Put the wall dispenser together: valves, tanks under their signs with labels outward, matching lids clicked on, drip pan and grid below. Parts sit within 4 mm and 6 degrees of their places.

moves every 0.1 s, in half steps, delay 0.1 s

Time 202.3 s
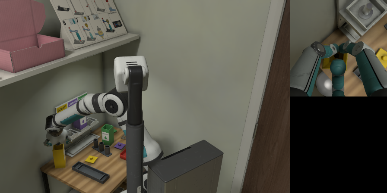C526 R384716553480578559575551458036t500488647i512497647m527537647r512483593l457486646e476616479

R522492503518440510500
R522494503513440507500
R516498500507454504500
R510498500503474503500
R504498499500486502500
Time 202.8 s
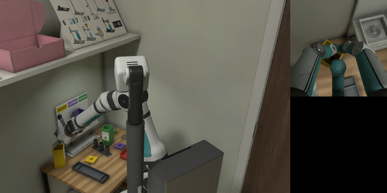C526 R388714553448569551581558504036t500488647i512497647m527537647r512483593l457486646e489610477

R504496499500490502500
R506496501500492500500
R506498501500490500500
R506496501500490500500
R503494503502490502500
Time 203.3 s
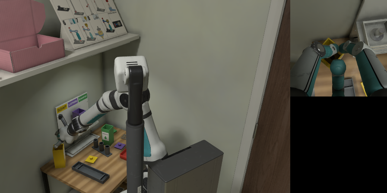C526 R389714553443568545580559513036t500488647i512497647m527537647r512483593l457486646e491610478

R503494503502490502500
R506498501500490500500
R507500497498490500500
R509500498498490498500
R508498502498490498500
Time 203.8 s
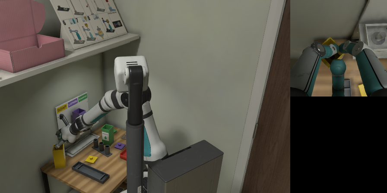C526 R389714553438567540578559520036t500488647i512497647m527537647r512483593l457486646e492610479

R506496501498484500500
R507494504498468498500
R513492505499452494500
R517492506496442489500
R519492506496436483500
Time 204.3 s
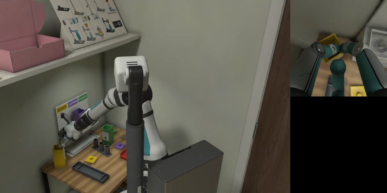C526 R391713554432571520571557542036t500488647i512497647m527537647r512483593l457486646e494610482

R519494506497438479500
R517492506499446477500
R514494503500462482500
hold
hold
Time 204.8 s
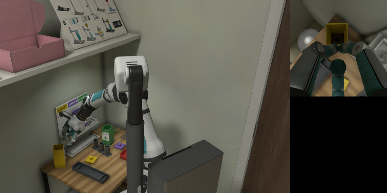C526 R395712554444582489554546570036t500488647i512497647m527537647r512483593l457486646e490615492

R502496500500500500500
R502496500
hold
R489504495
R469516491
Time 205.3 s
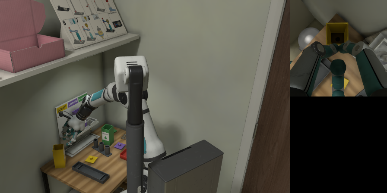C526 R394713554444582489554546570036t500488647i512497647m527537647r512483593l457486646e489615492

R452526487500498500500
R446534486
R454538488
R473540492
R489528495
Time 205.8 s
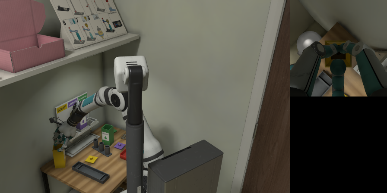C526 R382721551445582488554546571036t500488647i512497647m527537647r512483593l457486646e481620495

hold
hold
hold
R502498500
Rm492490500l511504501
hold
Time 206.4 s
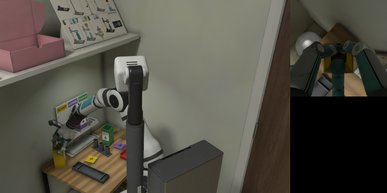C526 R381724551444582489554546571036t500488647i512497647m527537647r512483593l457486646e479621497

Rm494492499l510503500
hold
Rm496494498l508503498
Rm494492497l510505496
Rm492490497l513506495
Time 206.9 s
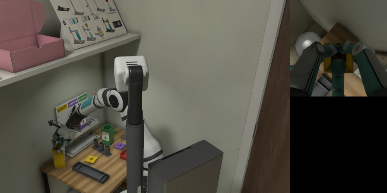C526 R381724551444582489554546571030t500488647i512497647m521529647r512483593l466488648e479621497

Rm490489496l514507494
Rm487488495l515508494
Rm485488493l515509493
hold
hold
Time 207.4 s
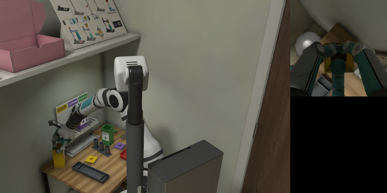C526 R381724551444582489554546571029t500488647i512497647m522527648r512483593l468489647e479621497

hold
R502494498
R502472498
R506448499
R524428503500508500500
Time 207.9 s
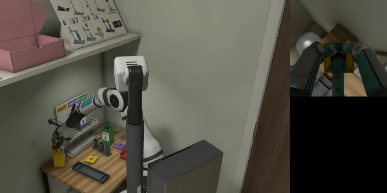C526 R381719551444582489554546571029t500488647i512497647m521528648r512483593l468489647e481619495

R544424506500516500500
R558430507500526500500
R562444506500532500500
R562452508500534498500
R557454511498534498500
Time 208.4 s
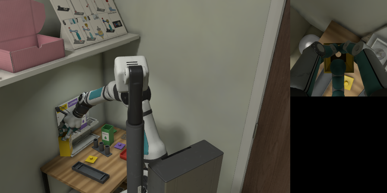C526 R395702553443582503569546556029t500488647i512497647m521528648r512483593l468489647e495610483

R549454519498536500500
R541452528500536500500
R530452539500534498500
R517452551500534498500
R500456564500534498500
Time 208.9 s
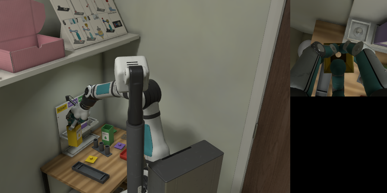C526 R404691561447583519583546532029t500488647i512497647m521528648r512483593l468489647e502607477

R483460568500532498500
R462470567500522500500
R449480562500510500500
R450490548500504500500
R461496530
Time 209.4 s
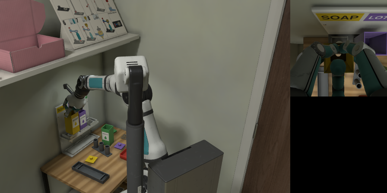C526 R394684580453584528588545515029t500488647i512497647m521528648r512483593l468489647e491613488

R481496512
hold
hold
R502498498
R502502498
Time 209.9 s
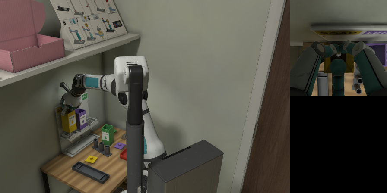C526 R391683582453583529588545515029t500488647i512497647m521528648r512483593l468489647e489614490

R502512498502500500500
R500522498504502499500
R500526500
R502528500
R504528501
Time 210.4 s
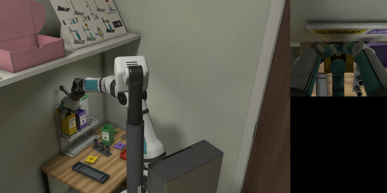C526 R391689582453583531588544515029t500488647i512497647m521528648r512483593l468489647e489614490

R504524499
R502512498
hold
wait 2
Rm504506500l490497500
Rm507509500
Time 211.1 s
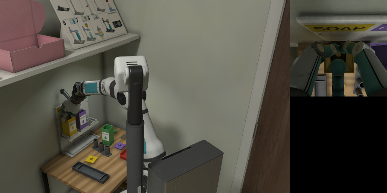C526 R391693582453583531588544515029t500488647i512497647m521528648r512483593l467489647e488615491

Rm507510500l489497499
Rm504505500l495498500
Rm500501500l501500500
Rm497496500l504501501
hold
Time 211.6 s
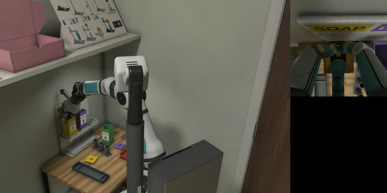C526 R391693582453583531589544515036t500488647i512497647m527536648r512483593l457485647e488615491

Rm497496500l503501500
hold
hold
R511478496
R520460492m500501500
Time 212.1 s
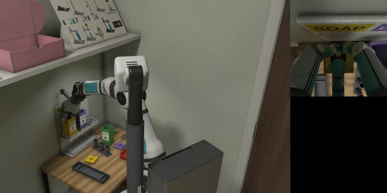C526 R391693582454583530589544515032t500488647i512497647m524531648r512483593l462487647e489614490

R536458496500504510500m500501499l500501500
R546470504500512520500m500502499
R557486511501522531500
R564502514502530539500
R562516514504538538500
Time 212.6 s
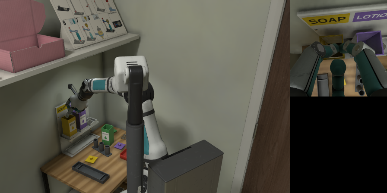C526 R400685582445576535582556507033t500488647i512497647m523533647r512483593l461487647e497610484

R555526512506540530500
R549534511505544522500
R546534512507546516500
R533524507506536510500
R522516503503522503500
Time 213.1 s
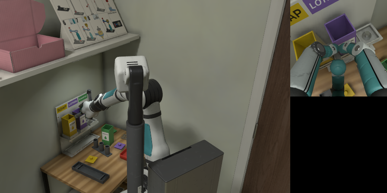C526 R415693587448558563562576481033t500488647i512497647m524533647r512483593l461488647e503607477

R518514502500516498500
R516512502498516498500
R514508503498516498500
R514508503500514498500
R514508503502514500500
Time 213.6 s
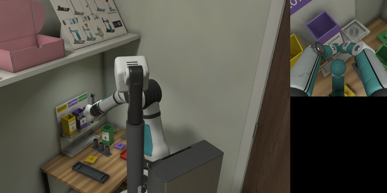C526 R419696588457558570559576473033t500488647i512497647m524533647r512483593l461488647e502607477

R520512504500522498500
R529522508495536493500
R537530510492546488500
R543532512487550485500
R544532514481552485500
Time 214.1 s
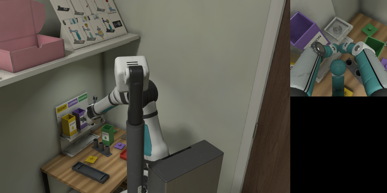C526 R427702590485562577552571453033t500488647i512497647m524533647r512483593l461488647e496609481

R544534514476550487500
R542532513474546488500
R538526513475538492500
R529520508480528496500
R516510503490514498500
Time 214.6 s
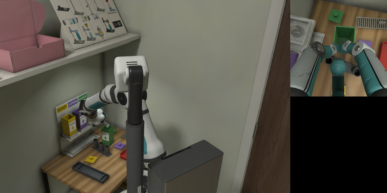C526 R438711594521577560532552421033t500488647i512497647m524533647r512483593l461488647e487615492

hold
R502496498500500500500
hold
hold
Rm503503500l496499500
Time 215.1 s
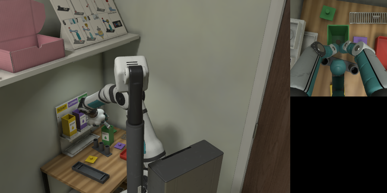C526 R439712594524579557530550419033t500488647i512497647m524533647r512483593l461488647e487616492

hold
hold
hold
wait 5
R512510519
R520522541
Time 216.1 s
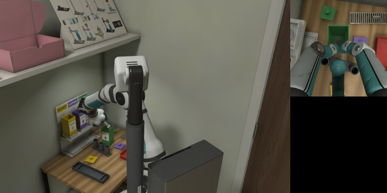C526 R440713595524579557530550419036t500488647i512497647m526536647r512483593l458487647e486616493

R523532552
R522536550
R517538534
R510536521
R507522508
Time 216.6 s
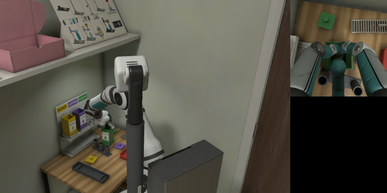C526 R444723606524579557530550418036t500488647i512497647m526536647r512483593l458487647e484622502

hold
hold
hold
Rm493491500l511503500
Rm493490500
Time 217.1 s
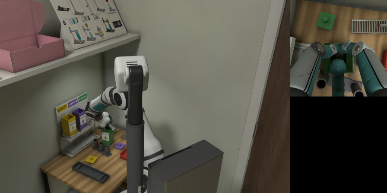C526 R444724606524579557530550419034t500488647i512497647m525534647r512483593l460487647e484622502

hold
Rl505502500
Rm495494499l507503498
Rm493492498l510504497
Rm491491496l512506496
Rm489490494l514507494
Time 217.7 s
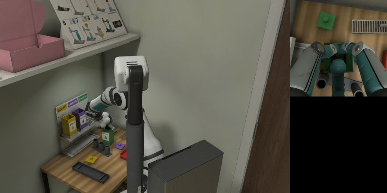C526 R444724606524579557530550419029t500488647i512497647m522528648r512483593l467488648e484622502

Rm488490494l515508494
Rm487490494l515509493
hold
hold
R502472500
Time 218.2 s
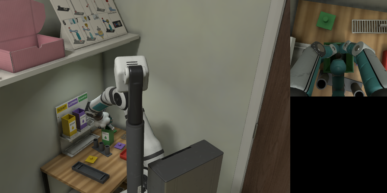C526 R444724606524579557530550419029t500488647i512497647m521528647r512483593l467488647e484622502

R502444500
R502418498
R502408498
R502418498502498500500
R502440500506494499500
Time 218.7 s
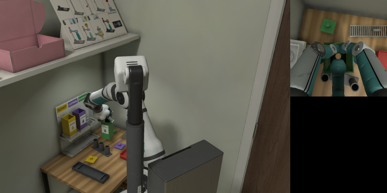C526 R444709606524579557530550419029t500488647i512497647m521528647r512483593l467488647e487618497

R502460500515486499500
R500474498518480500500
R501484496516480502500
R502488498514482503500
R502486500514480503500
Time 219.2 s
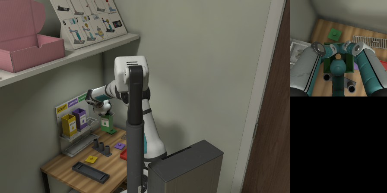C526 R444698606515571568540559430029t500488647i512497647m521528647r512483593l467489647e493613490

R502484500514478501500
R500484500514474503500
R496484499515470505500
R494484501513468505500
R494484501511466505500
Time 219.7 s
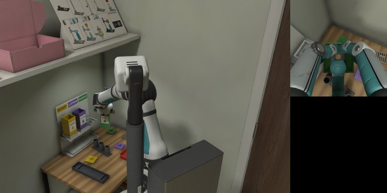C526 R442694607494560579553569451029t500488647i512497647m521528647r512483593l467489647e500609484

R491486502509464506500
R491486502505464505500
R491486504503466503500
R489486504502466502500
R489488504500468502500
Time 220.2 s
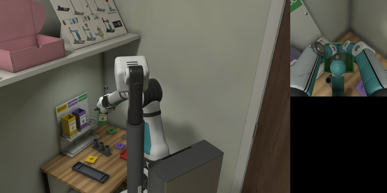C526 R439691608469555577562573473029t500488647i512497647m521528647r512483593l467489647e504608482

R493488505498470500500
R491486504497470497500
R489484504495468495500
R489484506494468490500
R489486506492468488500
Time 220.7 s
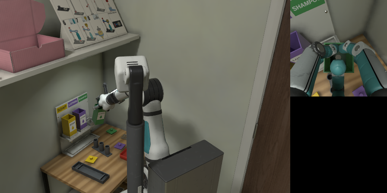C526 R434688609448558563569572491029t500488647i512497647m521528647r512483593l467489647e505609485

R486488507491468486500
R484486507491470484500
R484486507494472482500
R484486507494474480500
R482488508495476478500
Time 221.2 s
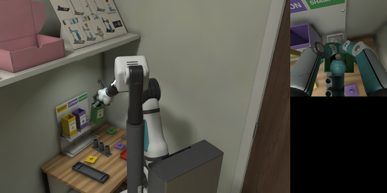C526 R429685610443571541580559509029t500488647i512497647m521528647r512483593l467489647e502613495

R479488510494480480500
R470488514497486485500
R454488523499494494500
R446492529
R451498528
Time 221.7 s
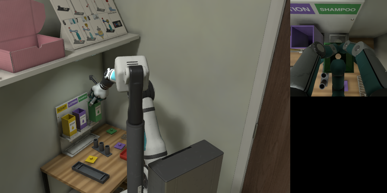C526 R422683614448580531586549517029t500488647i512497647m521528647r512483593l467489647e497618503

R465498519
R484496509
hold
hold
hold
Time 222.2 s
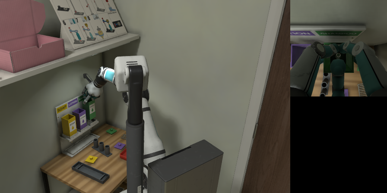C526 R414683618448580531586549517029t500488647i512497647m521528647r512483593l467489647e492622508

R502512498502500500500
R500524498504502501500
R500528498
R502528498
R502528500
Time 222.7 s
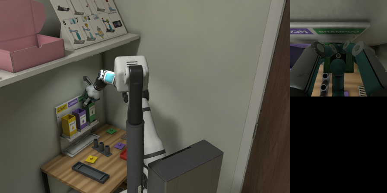C526 R413688618448579533585549517029t500488647i512497647m521528647r512483593l467489647e492622508

R502526498
R502514498
hold
hold
Rm504506500l493498500
Rm507509500l490497500
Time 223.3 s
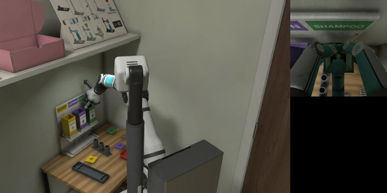C526 R413693618448579533585549517029t500488647i512497647m521528647r512483593l467489647e492623509

Rm507510500l488496500
R502500498m503504500l490496500
Rm498498500l498499500
Rm496495500l506502500
Rl508503500
